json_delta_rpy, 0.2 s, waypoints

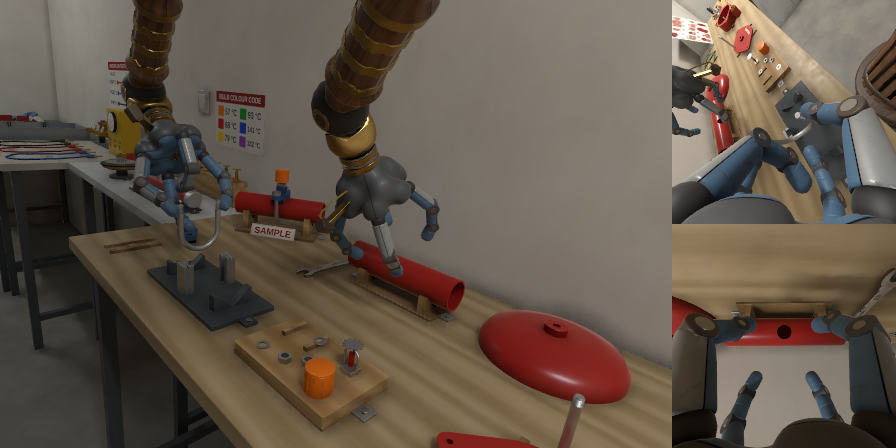R 779 -174 1004, 57 0 -82, 59 70 41, 110, tips 0 -65 179, 65 0 179, 0 64 179, -65 0 179. L 528 78 1041, 2 -76 -65, -100 -1 -2, 76, tips 0 45 178, -26 0 113, -1 -50 182, -60 0 179. Base. Camera 199 -593 1238, 69 67 -29, 71 -69 9

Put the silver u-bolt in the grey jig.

{"right": {"position": {"x": 0.0, "y": 0.4, "z": -0.1}, "thumb": {"thumb_x": 0.0, "thumb_y": 0.2, "thumb_z": 0.0}, "index": {"index_x": 0.4, "index_y": 0.0, "index_z": 0.0}, "middle": {"middle_x": 0.0, "middle_y": 0.3, "middle_z": 0.2}, "ring": {"ring_x": -0.4, "ring_y": 0.0, "ring_z": 0.0}}, "left": {"position": {"x": 2.2, "y": -21.1, "z": 2.0}, "rotation": {"roll": -0.1, "pitch": 0.0, "yaw": 0.0}, "grip": 0.31, "thumb": {"thumb_x": 0.0, "thumb_y": -8.4, "thumb_z": -2.6}, "index": {"index_x": -0.2, "index_y": 0.0, "index_z": -0.3}, "middle": {"middle_x": 1.5, "middle_y": 11.4, "middle_z": -2.8}, "ring": {"ring_x": -0.6, "ring_y": 0.0, "ring_z": -0.3}}, "base": {"forward": 0.2, "left": 0.1, "turn_left": 0.0}}
